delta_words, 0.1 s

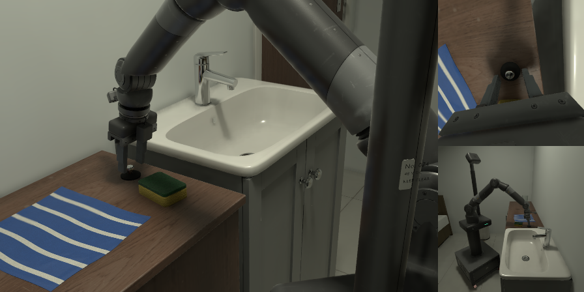R -217 513 1072, -15 98 10, 57 0 82, 48. Camera 648, -1 41 91, 100 3 0

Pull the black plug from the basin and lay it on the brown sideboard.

R left 2 down 10 tipaway 0 close 40
